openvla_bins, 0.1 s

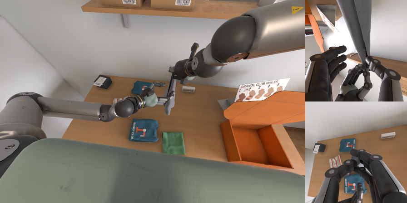R 116 -142 499, -12 -17 98, 97 20 16, 0, tips 0 -4 143, 23 -5 144, 0 10 150, -23 -5 144. L 71 -60 528, 81 -38 45, -51 -83 22, 45, tips 0 32 145, 23 -30 146, 0 -30 147, -23 -30 147. Base. Head 7 57. Camera 1633, 0 -54 -84

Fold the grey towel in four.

128 128 128 128 128 128 0 128 128 128 128 128 128 128 128 128 128 128 128 130 128 128 128 128 128 91 128 128 128 128 128 128 128 128 128 128 128 128 128 128 128 128 128
